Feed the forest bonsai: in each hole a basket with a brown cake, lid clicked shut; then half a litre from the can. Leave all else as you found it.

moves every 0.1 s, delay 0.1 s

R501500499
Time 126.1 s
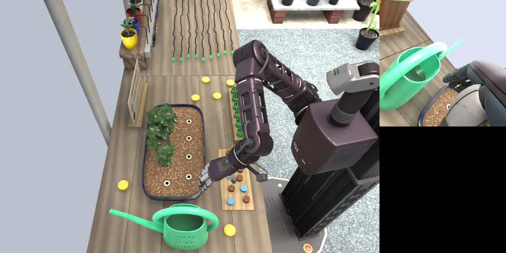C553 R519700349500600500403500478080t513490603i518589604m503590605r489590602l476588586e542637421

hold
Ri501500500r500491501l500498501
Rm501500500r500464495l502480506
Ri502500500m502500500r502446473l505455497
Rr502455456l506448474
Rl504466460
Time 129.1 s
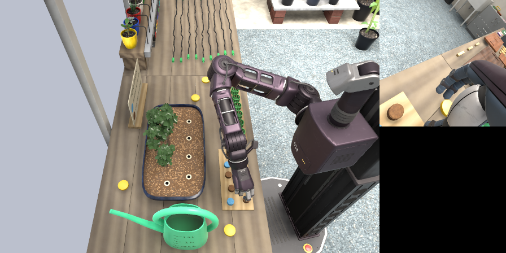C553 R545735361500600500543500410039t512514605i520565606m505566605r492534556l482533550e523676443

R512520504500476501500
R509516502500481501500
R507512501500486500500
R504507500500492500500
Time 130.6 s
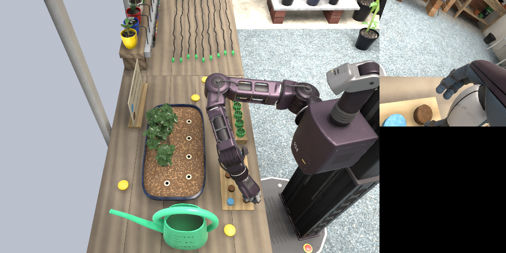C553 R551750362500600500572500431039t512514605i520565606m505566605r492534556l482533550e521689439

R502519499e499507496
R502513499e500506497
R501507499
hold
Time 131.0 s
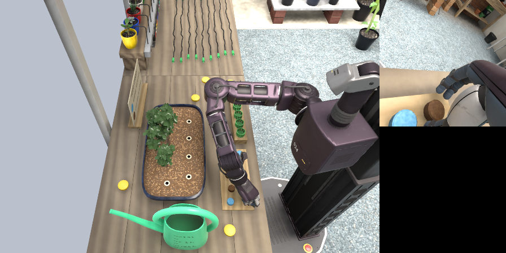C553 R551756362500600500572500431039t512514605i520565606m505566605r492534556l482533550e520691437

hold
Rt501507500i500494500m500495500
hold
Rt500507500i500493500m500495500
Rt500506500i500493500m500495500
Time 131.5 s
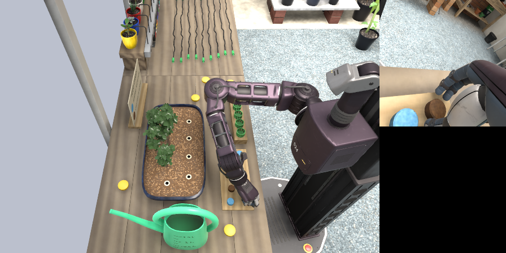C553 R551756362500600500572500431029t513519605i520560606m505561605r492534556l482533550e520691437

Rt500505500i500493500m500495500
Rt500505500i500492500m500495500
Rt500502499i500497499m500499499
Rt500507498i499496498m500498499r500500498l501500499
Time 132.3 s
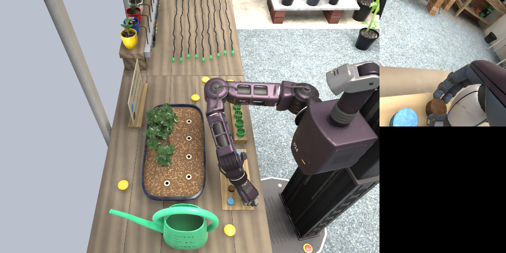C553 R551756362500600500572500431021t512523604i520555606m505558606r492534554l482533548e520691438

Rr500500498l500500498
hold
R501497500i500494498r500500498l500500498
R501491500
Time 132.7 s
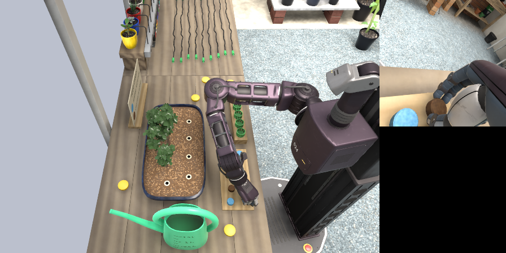C553 R551756362500600500572500431021t512523604i520555606m505558605r492534552l482533546e520691438

R501488499
R501488499i499495499r500501498l500501499
R501491499
hold
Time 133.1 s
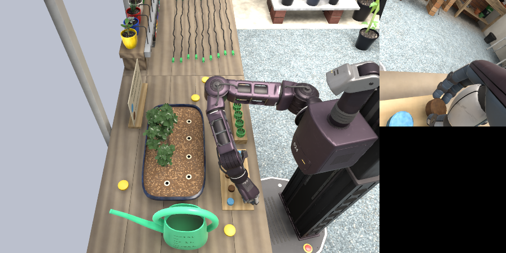C553 R551752362500600500572500431021t512523604i521555606m505557605r492534550l482534545e521689438

hold
hold
R501498499t502508498r500501499l500500499
R501493499e500492499
R501486499e500485499
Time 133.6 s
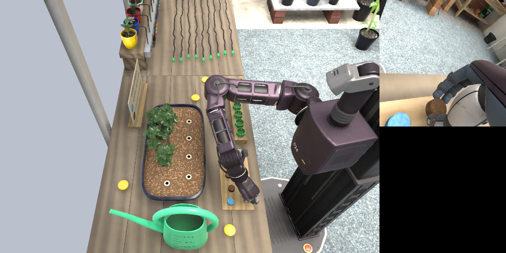C553 R551751362500600500572500431021t513523604i520555606m505557605r492535548l482534544e521687438

R501480499e500480500
R501476499e500479501
R501474499e500476501
R501476499e500476500
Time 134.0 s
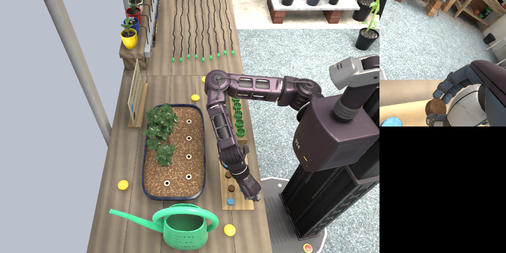C553 R551742362500600500572500431021t513523604i520555606m505557605r492535548l482534544e521679438

R501480499e500479500
R501483499e500483500
R501483500e500484500
R501479499e500481500
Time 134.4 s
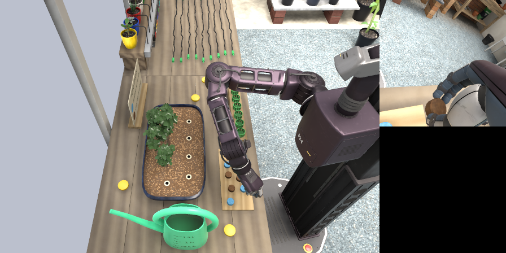C553 R551734362500600500572500431021t513523604i520555606m505557605r492535548l482534544e521671438

R501479499e500480500
R501482499e500482499
R501481499e500481500
R501482499e500482500
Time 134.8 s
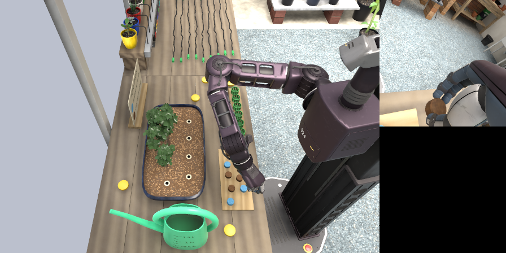C553 R551726362500600500572500431021t513523604i520555606m505557605r492535548l482534544e521663438

R501483499e500483500
R501484499e499483500
R501484499e499482499
R501488499e500485499
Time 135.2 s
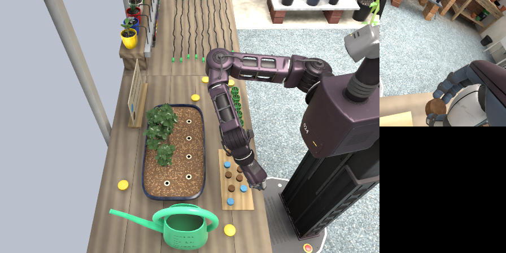C553 R551719362500600500572500431021t513523604i520555606m505557605r492535548l482534544e521656438

Re499492499
R501498500e500498501
hold
hold
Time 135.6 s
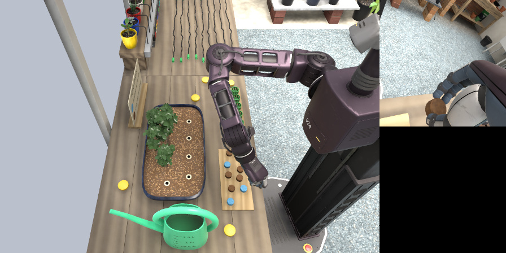C553 R551717362500600500572500431021t513523604i520555606m505557605r492535548l482534544e521654438

hold
hold
B499498495
B495491481
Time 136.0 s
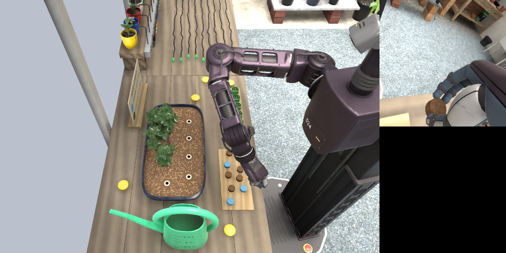C553 R551717363500600500572500431021t513523604i520555606m505557605r492535548l482534544e521654439

B491482463
R502499503 B487475449
B486473445
B488476451
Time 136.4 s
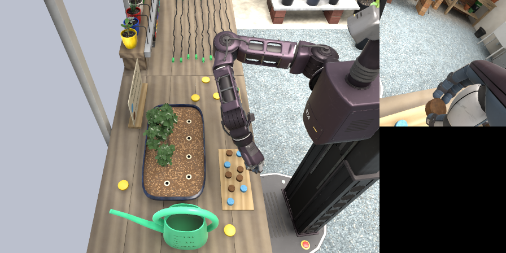C553 R550717383500600500562500422021t513523604i520555606m505557605r492535548l482534544e531654462

B492483465
B496493485
hold
hold
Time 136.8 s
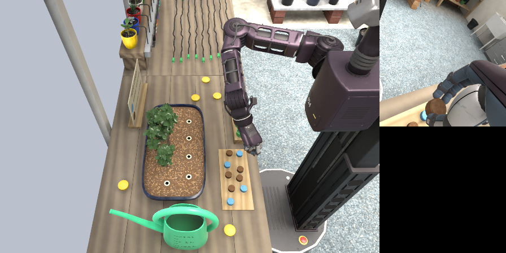C553 R551717392500600500557500418021t513523604i520555606m505557605r492535548l482534544e536654473

hold
hold
Rt500508498m500496498
hold
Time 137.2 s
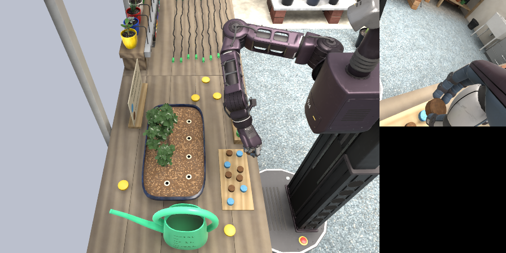C553 R551717392500600500557500418021t513522604i520555606m505557605r492535548l482534544e536654473

hold
R501502507500499500500
R501505519500497500500
R501508532500493500500
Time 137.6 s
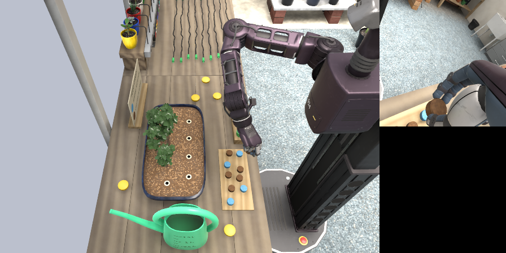C553 R551718396500600500558500419021t513522604i520554606m505557605r492535548l482534544e538655476

R500510541500490500500
R500512547501488500500e518507533
R500513549501487500500
R501514549501487500500
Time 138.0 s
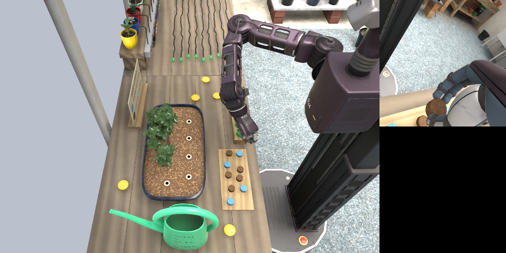C553 R550723414500600500570500429021t513522604i520554606m505557605r492535548l482534544e545659490

R502515549500488500500
R503515550501488500500e524503529
R503514549501488500500
R502512543501489500500
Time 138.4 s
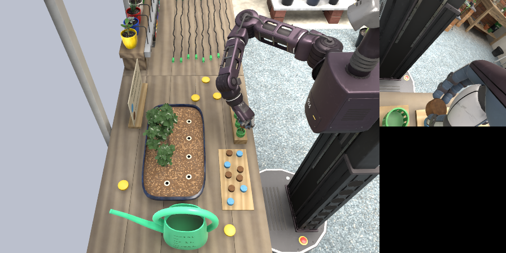C553 R551729437500600499582500443021t513522604i520554606m505557605r492535548l482534544e554661502

R502511536501490500500
R502508527501492500500
R501505519501494500500
R500502509
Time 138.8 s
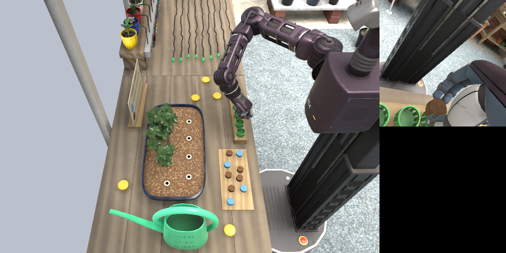C553 R551732447500600500588500452021t513522604i520554606m505557605r492535548l482534544e559662507

R500501502
hold
hold
hold
R501510499
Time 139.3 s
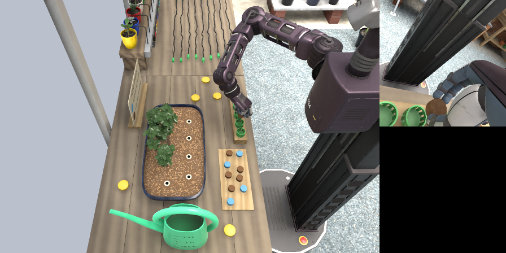C553 R551732447500600500588500452021t513522604i520554606m505557605r492535548l482534544e560662507

R502519499500500501500
R502524499e497509496
R501522500e497508496
R501518499e498508497
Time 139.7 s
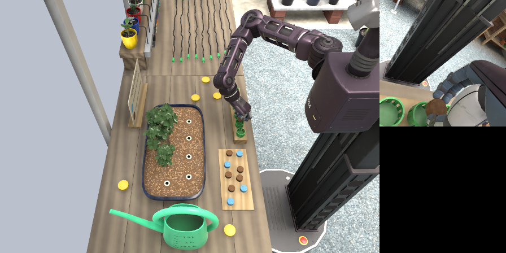C553 R551741448500600500588500452021t513522604i520554606m505557605r492535548l482534544e558666505

R500513499e499507498
R500508499e499505498
R500505499t501506499i499496499m500498500e499501499
R501502499t500502500i500499500m500499500
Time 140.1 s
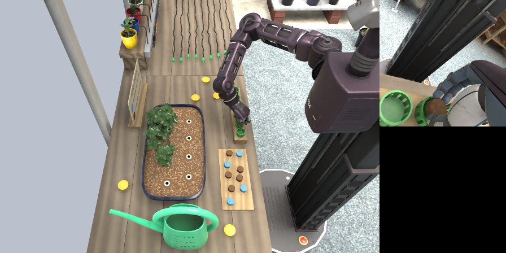C553 R551745448500600500588500452021t513522604i520554606m505557605r492535548l482534544e558668504

Rt500499500i500501500m500501500
Rt500497500i500503500m500503500
Rt500495500i500505500m500505500
Rt500491500i500511500m500509500r500499503l501499502
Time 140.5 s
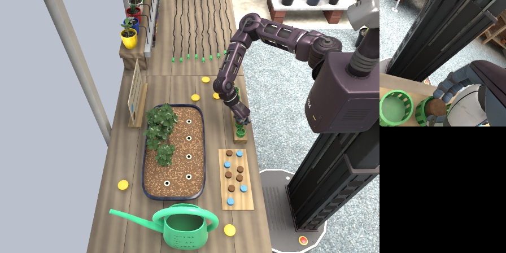C553 R551745448500600500588501452027t512519605i520557606m505560605r492535548l482534544e558668504

Rt500494500i500509500m500505500l501499505
Rm500503500
Rr500500502l500500502
Rl500500501
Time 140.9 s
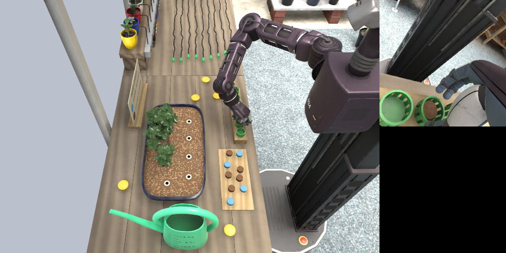C553 R551745448500600500588501452040t512513605i520566606m505565605r492534553l482533548e558668504

Ri500499500r500500502l500500501
hold
Rr500500502l500500501
Rl500500501
Rr500500502
hold
R501495499
R501486499
R499481489
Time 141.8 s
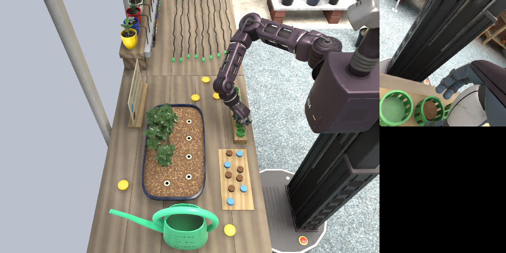C553 R551744447500600500588500452040t512513605i520565606m505565605r492534555l482533550e558667505

R498484472
R497493456
R496501447e470506466
R496506444e470509461
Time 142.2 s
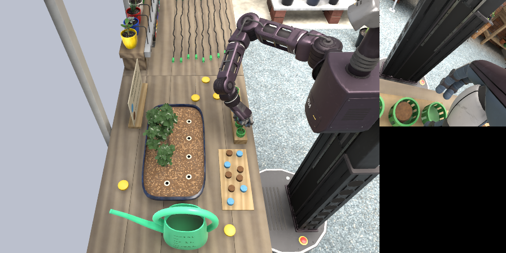C553 R550739436500600500588501452040t512513605i520565606m505565605r492534555l482533550e550667496

R496506445e473511458
R496506446499501500500e477511458
R496506446e479510454
R496507448e483510455
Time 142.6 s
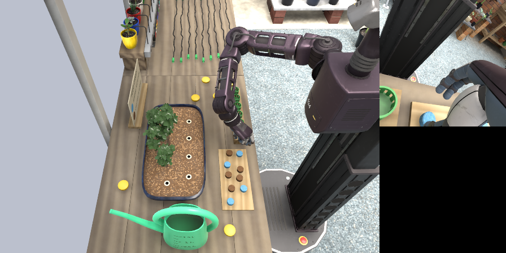C553 R549742413500600500588500452040t512513605i520565606m505565605r492534555l482533550e540671477

R497507454
R498506465
R500505475
R500503485
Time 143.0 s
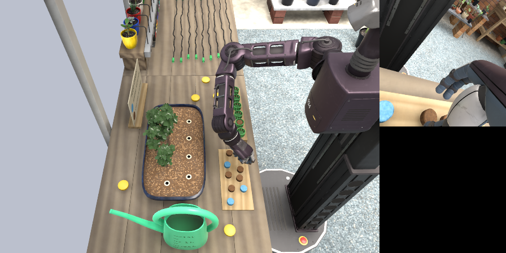C553 R548745397500600500587500452040t512513605i520565606m505565605r492534555l482533550e537675464

hold
hold
hold
R501500499
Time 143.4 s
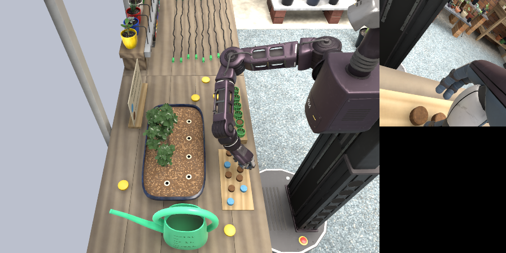C553 R548745394500600500587500452040t512513605i520565606m505565605r492534555l482533550e536676462

hold
R501505499
R501513500
R501520500
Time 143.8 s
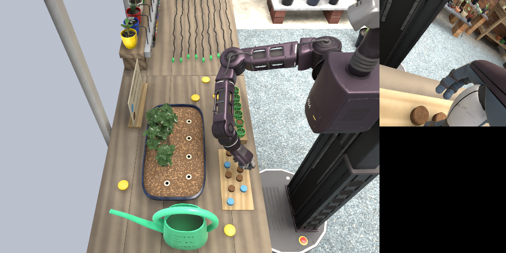C553 R548747394500600500587500451040t512513605i520565606m505565605r492534555l482533550e537677462

R501522500501500500500
R502519499e502509494
R501515499e501506495
R501510499
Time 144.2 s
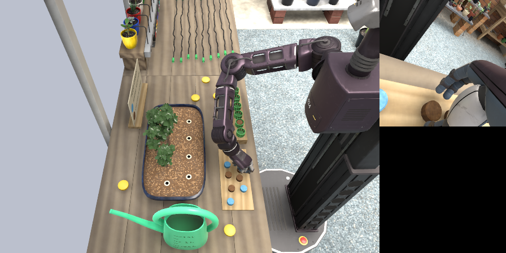C553 R548756394500600501587500451040t512513605i520565606m505565605r492534555l482533550e538682460

hold
hold
hold
Rt500505500i500493500m500495500
hold
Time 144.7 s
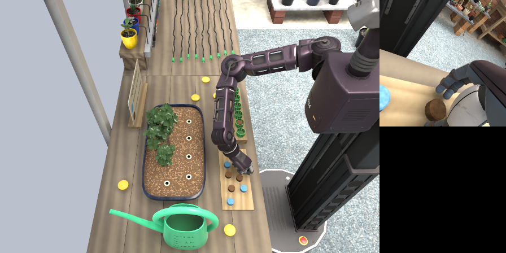C553 R548757394500600501587500451035t512515605i520562606m505563605r492534555l482533550e538682460

Rt500505500i500493500m500495500
Rt500505500i500493499m500495500
Rt500505500i500493500m500495500
Rt500505500i500493500m500495500
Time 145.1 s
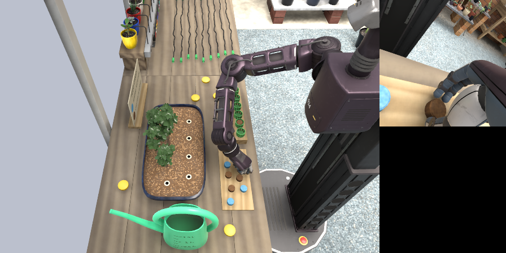C553 R548756394500600500587500451023t512520605i521554606m505557605r492534555l482533550e538682460

Rt500501500i499498500m500495500
Rt500502499i499498499m500499500
Rt501507498i499495498m500498499
Rt501511498i499494499r500500497l500500498
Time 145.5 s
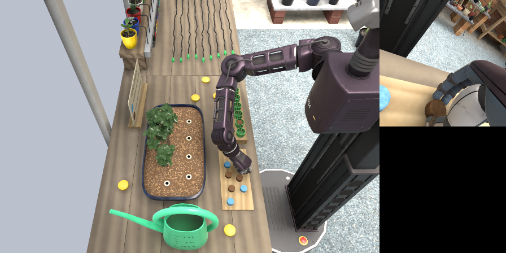C553 R548756394500600500587500451022t512520605i520553606m505556605r492534555l482533550e538682460

Rm500497499
Rt501509498l501500498
Ri499494498r500500498l501501498
Rr500500498
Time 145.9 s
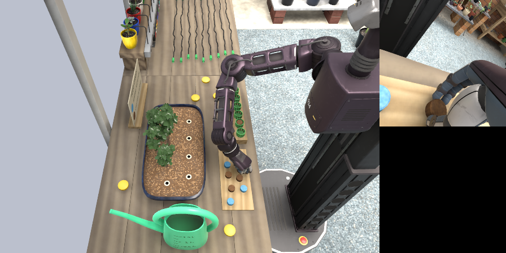C553 R548756394500600500587500451021t512521605i520553606m505556605r492534552l482533547e538682460

hold
R500499500r500500498l500500498
R500492500
R501483501
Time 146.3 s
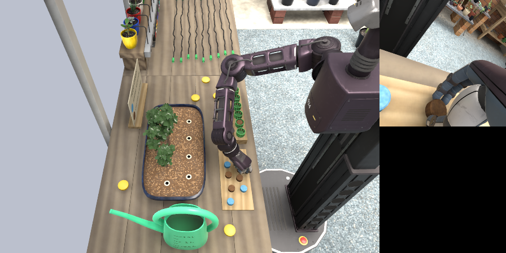C553 R548755394500600500587500451021t512521604i520553606m505556605r492534550l482534545e538682460

R502475509r499501499l500501499
R503473519
R505477531e504482533
R505483540e508482539
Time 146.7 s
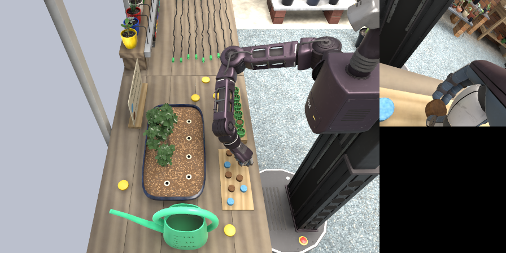C553 R549746402500600500587501451021t512521604i520553606m505556605r491535549l482535544e538675469

R505485544e512484541
R505483543e515484540
R505482542e518483540
R505482541
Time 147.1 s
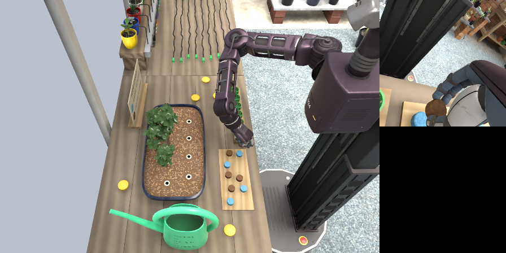C553 R550739420499600500587501451021t512521604i520553606m505556605r491535549l482535544e543668486

R505484537
R504486531
R504490523
R503493515
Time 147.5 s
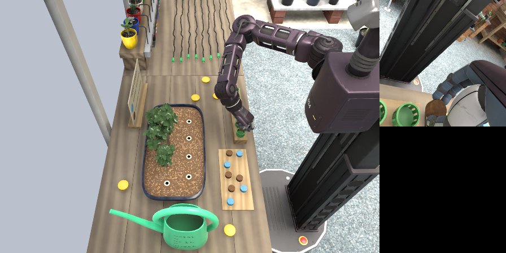C553 R551733433500600500587500451021t512521604i520553606m505556605r491535549l482535544e551664498

hold
R500499501
hold
hold
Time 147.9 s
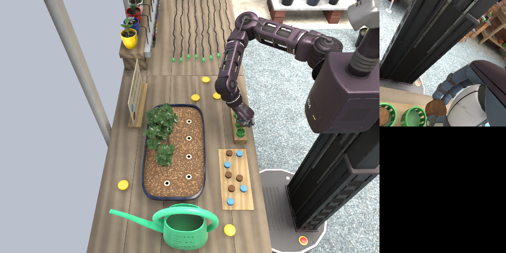C553 R551733435500600500587500451021t512521604i520553606m505556605r491535549l482535544e552663499

hold
R501509500
R501519500
R501524500e498510496
R501523499499500500500
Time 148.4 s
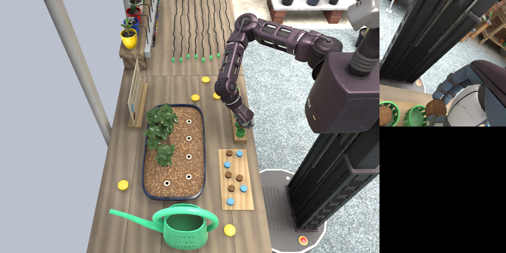C553 R552737435500600500587500451021t512521604i520553606m505556605r491535549l482535544e552667498

R501518499
R501513499
R501508499
R501505499t501506499i500496499
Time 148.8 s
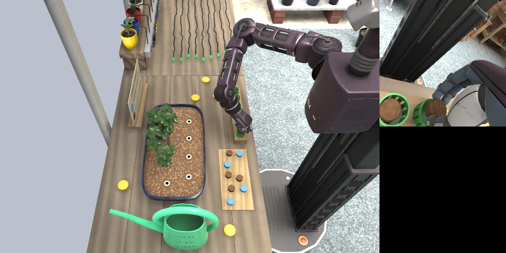C553 R552744435500600500587500451021t512521604i520553606m505556605r491535549l482535544e551670497

R500502499t500502500i500499500m500499500
R500501499t500499500i500501500m500501500
Rt500497500i499503500m500503500
Rt500495500i499505500m500506500
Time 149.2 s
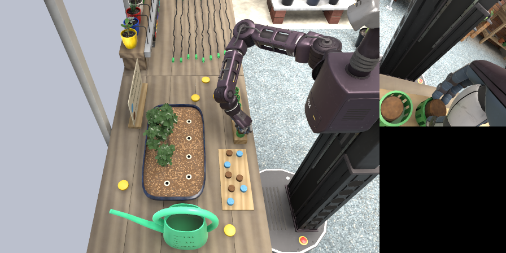C553 R552745435500600500587500451023t512519605i521554606m505556606r491535549l482535544e551670497

Rt501490500i500515499m500510500r500500502l500500501
Rt501495500i500513499m500507500r500500503l501498503
Ri500507500r500500503
Ri500501500r500500503l500499503
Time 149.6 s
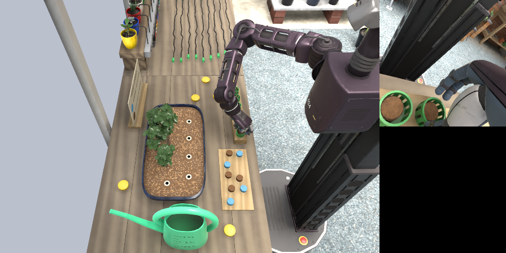C553 R552746435500600500587500451041t513512605i520567605m505565606r491535551l482534546e551670497

Rt500501500i500498500l500500502
Rr500500502
Rl500500501
Rr500500501l500500501
Rr500500501
hold
Rr500499501
R500494499
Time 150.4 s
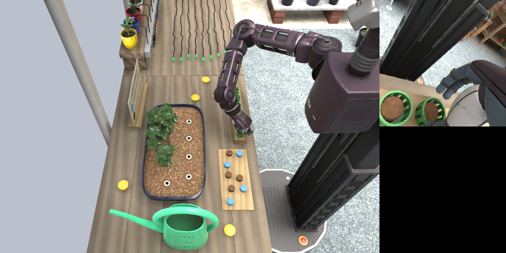C553 R552746435500600500587500451040t513513605i520565605m505565605r491534555l482534549e551670497

R500485499
R498482489500503500500
R495488473500508500500
R491496458500511500500e481500476
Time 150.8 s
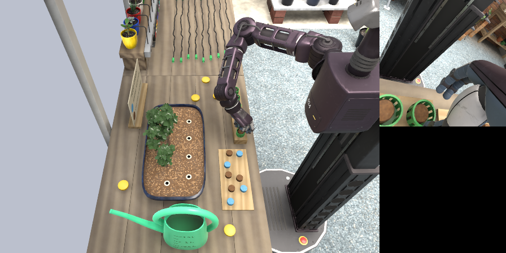C553 R550740428500600499584500445040t513513605i520565605m505565605r491534555l482534549e550668496

R488504450500512500500
R487508448500512500500
R488508448500512500500
R488506448500511500500e483508462
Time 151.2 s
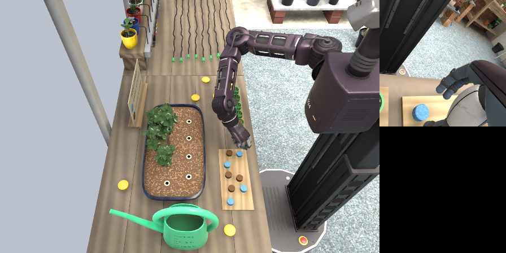C553 R546742410500600500575500434040t513513605i520565605m505565605r491534555l482534549e542672481

R488504448500511500500e484506459
R488503448500512501500e487505460
R487503447499513501500e490506460
R488503450499512501500e492505461
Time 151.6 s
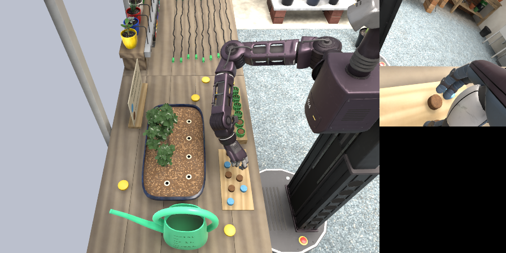C553 R541744389500600500563500423040t513513605i520565605m505565605r491534555l482534549e536674464

R490503457500511500500
R493503465500509500500
R495502476500507501500
R497501485499504501500
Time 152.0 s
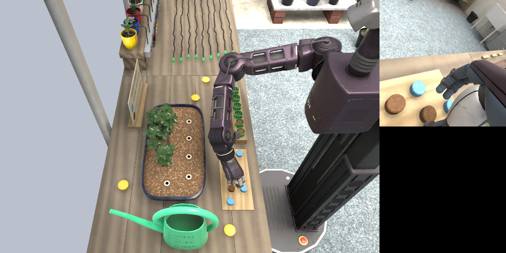C553 R538745375501600500553500415040t513513605i520565605m505565605r491534555l482534549e535676452

hold
hold
hold
hold
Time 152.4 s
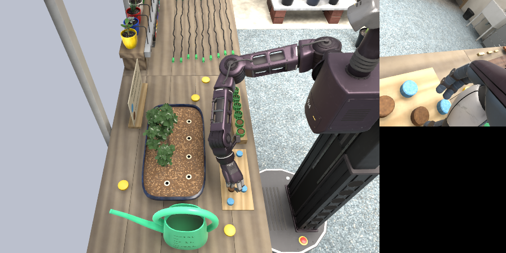C553 R537745373500600500552500414040t513513605i520565605m505565605r491534555l482534549e535676452

hold
R501509499
R501518498501501501500
R501522498
R500521499
